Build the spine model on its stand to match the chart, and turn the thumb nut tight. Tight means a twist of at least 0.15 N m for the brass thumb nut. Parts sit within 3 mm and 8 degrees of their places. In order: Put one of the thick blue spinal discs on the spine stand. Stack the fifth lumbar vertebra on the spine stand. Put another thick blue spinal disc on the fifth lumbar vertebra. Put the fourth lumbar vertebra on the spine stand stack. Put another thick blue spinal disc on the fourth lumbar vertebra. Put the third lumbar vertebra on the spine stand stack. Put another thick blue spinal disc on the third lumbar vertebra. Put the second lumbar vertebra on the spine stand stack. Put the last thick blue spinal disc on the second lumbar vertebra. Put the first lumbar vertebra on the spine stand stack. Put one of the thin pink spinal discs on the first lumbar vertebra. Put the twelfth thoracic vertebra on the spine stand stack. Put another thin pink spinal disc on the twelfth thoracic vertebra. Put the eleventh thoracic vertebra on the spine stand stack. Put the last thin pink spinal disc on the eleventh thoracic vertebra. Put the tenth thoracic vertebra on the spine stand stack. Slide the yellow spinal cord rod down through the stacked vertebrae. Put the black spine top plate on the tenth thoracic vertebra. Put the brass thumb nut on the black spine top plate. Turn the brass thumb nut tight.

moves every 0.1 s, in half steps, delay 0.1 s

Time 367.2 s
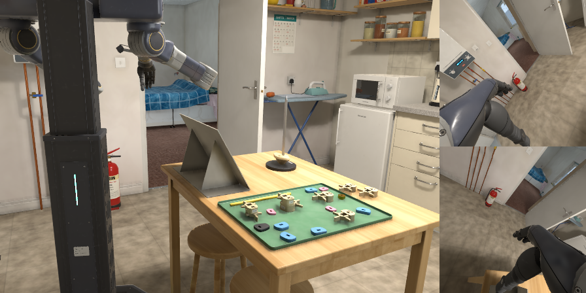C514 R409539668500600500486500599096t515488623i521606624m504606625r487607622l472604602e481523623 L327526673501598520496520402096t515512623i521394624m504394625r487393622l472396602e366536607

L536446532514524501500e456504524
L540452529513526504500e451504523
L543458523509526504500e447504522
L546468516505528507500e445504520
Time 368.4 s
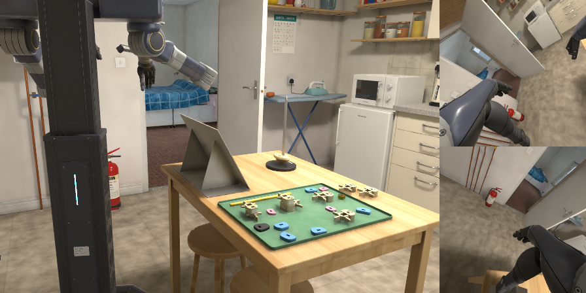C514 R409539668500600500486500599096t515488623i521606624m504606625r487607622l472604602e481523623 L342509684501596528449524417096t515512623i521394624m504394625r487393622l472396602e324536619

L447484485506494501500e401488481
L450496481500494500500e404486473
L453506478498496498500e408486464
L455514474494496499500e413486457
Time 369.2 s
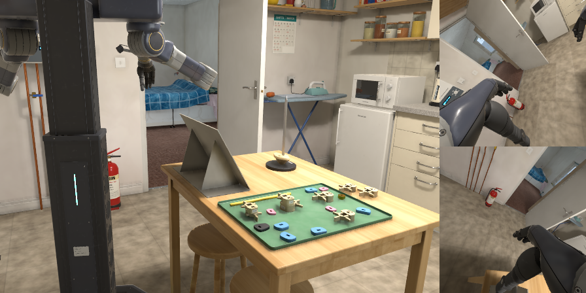C514 R409539668500600500486500599096t515488623i521606624m504606625r487607622l472604602e481523623 L320513674500597522458520412096t515512623i521394624m504394625r487393622l472396602e284530605

L462532458486492492500e448488438
L466532457486490490500e454488439
L468530459486490492500e459486440
L470528461486490492500e465486443
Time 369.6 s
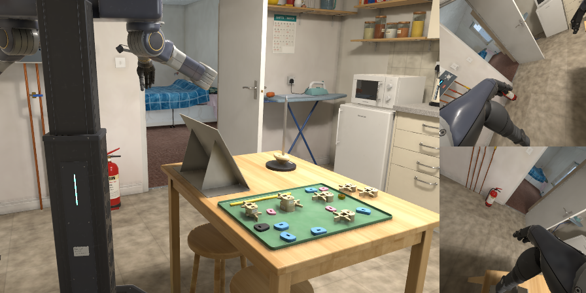C514 R409539668500600500486500599096t515488623i521606624m504606625r487607622l472604602e481523623 L312521665504599512465512407096t515512623i521394624m504394625r487393622l472396602e271527590

L475526462486490490500e472488446
L479524463488490490500e479490451
L482522467488492492500e482490455
L486518470490492492500e485490462
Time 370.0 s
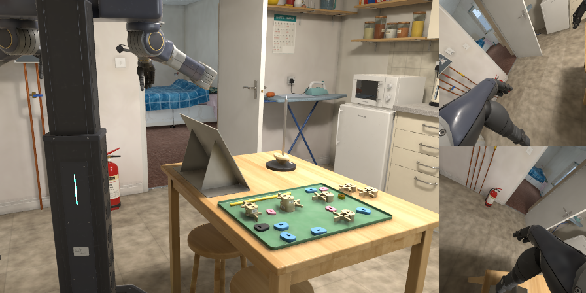C514 R409539668500600500486500599096t515488623i521606624m504606625r487607622l472604602e481523623 L307527657511599502473505404096t515512623i521394624m504394625r487393622l472396602e265525578

L489514474493492493500e490494467
L492512477493494495500e493494475
L495510483495496495500e494494481
L496506489497498496500e496496489
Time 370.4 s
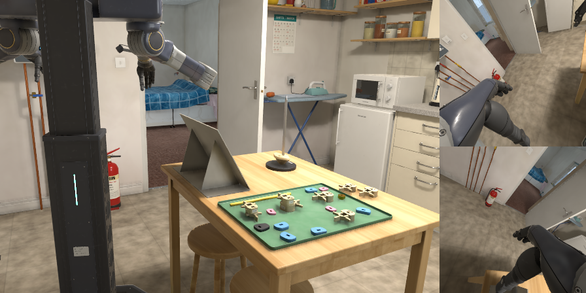C514 R409539668500600500486500599096t515488623i521606624m504606625r487607622l472604602e481523623 L305530651516599497478501402096t515512623i521394624m504394625r487393622l472396602e262523570

L499502492498498498500
hold
hold
hold
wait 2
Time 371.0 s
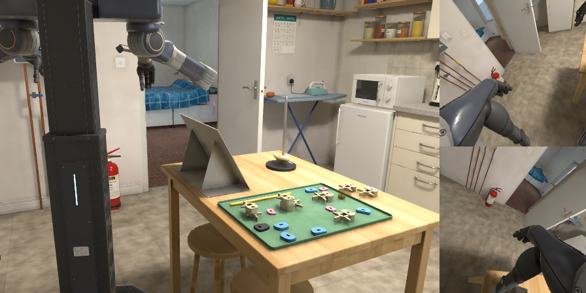C514 R409539668500600500486500599096t515488623i521606624m504606625r487607622l472604602e481523623 L304531650517598496479500402096t515512623i521394624m504394625r487393622l472396602e262523568

L501496496
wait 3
Lm500503500
Li498500500m500520498r500513502l500503502
Li496500500m500547483r500546492l502524507
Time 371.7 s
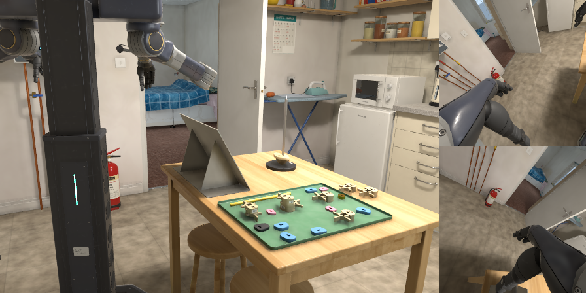C514 R409539668500600500486500599096t515488623i521606624m504606625r487607622l472604602e481523623 L304530650517598496479500402096t515512623i521394624m504396625r487393622l472396602e262523568

Li495500500m502556459r502561468l506556494
Lm502540454r503551450l507562465
Li498500500m502517466r502522454l505538452
Lr501505474l501510466
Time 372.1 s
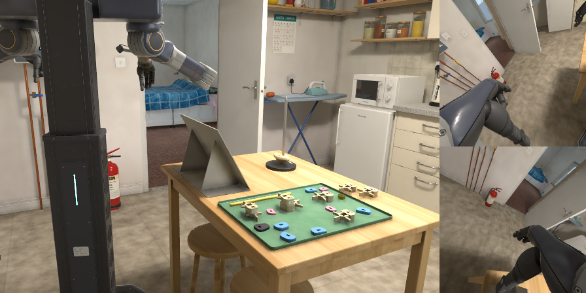C514 R409539668500600500486500599096t515488623i521606624m504606625r487607622l472604602e481523623 L304530650517598496479500402072t515512623i516396624m506455583r490459583l478459586e262523568

Ll500498487
Lt500499500i500502500m500500499r500500497l501500495
R517498493 Lt500490501i500510501
R536496487 Lt500488501i500512501
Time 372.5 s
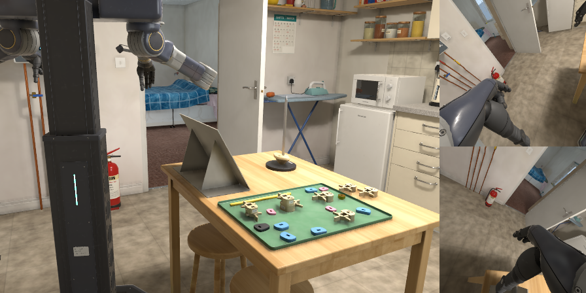C514 R409539668500600500486500599096t515488623i521606624m504606625r487607622l472604602e481523623 L304530650517598496479500402070t515511623i516397624m506457575r490460567l479461561e262523568

R560492481 Lt500485501i500514501l500500499
R579490475 Lt500492500i500507500
R587490474e548508420 Lt500494500i500506500
R589490474 Lt500492500i500507500m500500499r500500499
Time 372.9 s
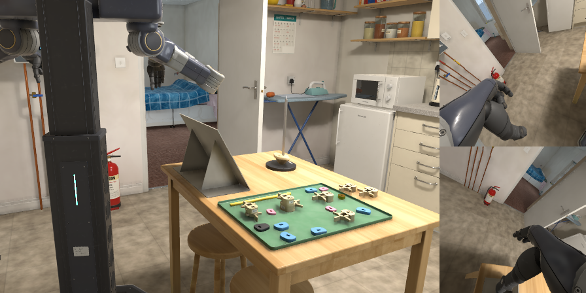C514 R423538664500600500486500599096t515488623i521606624m504606625r487607622l472604602e488526612 L304530650517598496479500402047t515496624i516411625m506457575r490460566l479461560e262523568

R588490472 Lt499497500i499501500m500500499
R588490472 Li499500500m501500500
R589490474 Lt500502500m500500501
R589490474e514506422
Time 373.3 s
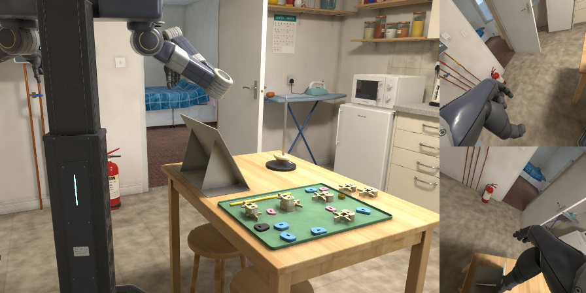C514 R443536658500600500486500599096t515488623i521606624m504606625r487607622l472604602e496529593 L304530650517598496479500402042t515492624i515414625m506457574r490460566l479461559e262523567

R588490472e509504427
R588488472e504504434
R584490472e498504443
R583490475e497502450
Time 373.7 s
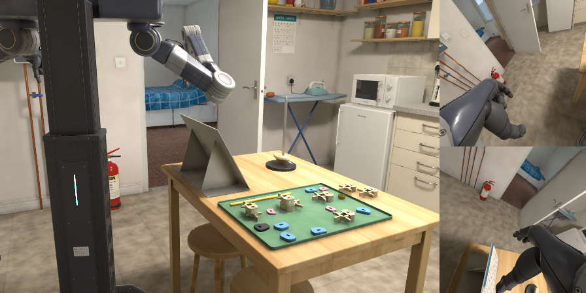C514 R463533652500600500486500599096t515488623i521606624m504606625r487607622l472604602e497530576 L304530650517598496479500402043t515493624i515414625m506457575r490460566l479461559e262523568

R567492480e497498464
R548494485e500498478
R527496491
R509498494
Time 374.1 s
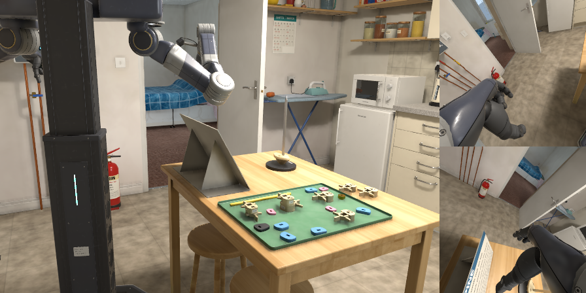C514 R476532649500600500486500599096t515488623i521606624m504606625r487607622l472604602e497531567 L304530650517598496479500402043t515493624i515414625m506457575r490460566l479461559e262523568

hold
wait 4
R499498496
hold
hold
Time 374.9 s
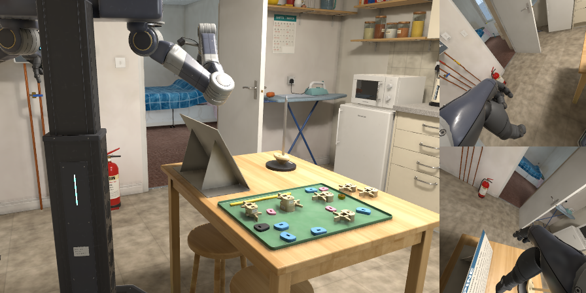C514 R476532648500600500486500599096t515488623i521606624m504606625r487607622l472604602e497531566 L304530650517598496479500402043t515493624i515414625m506457575r490460566l479461559e262523568

hold
B503501500
B509503499
B517505499
B525507498
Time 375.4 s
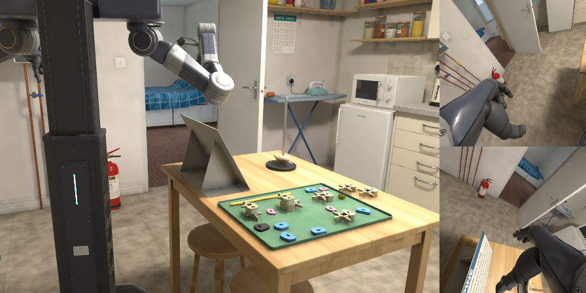C514 R476532650500600500486500599096t515488623i521606624m504606625r487607622l472604602e496531568 L304530652517598496479500402043t515493624i515414625m506457575r490460566l479461559e261523569

B532510497
B539512496
B544514496
B549515496
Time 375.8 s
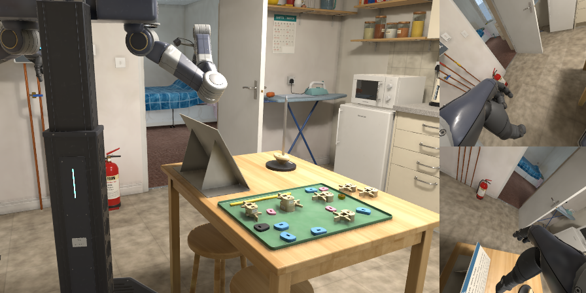C514 R470532664500600500487500599096t515488623i521606624m504606625r487607622l472604602e490531580 L298530668517598496478500402043t515493624i515414625m506457575r490460566l479461559e255523583

B553516496
L500500498 B556516496
B557517495
B557517495
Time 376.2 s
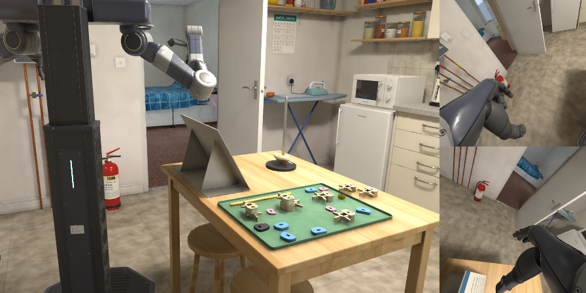C514 R461532686500600500489500599096t515488623i521606624m504606625r487607622l472604602e481531601 L289530692517598496477500403043t515493624i515414625m506457575r490460566l479461559e246523607

B557517495
B555517495
B552516495
B548515496
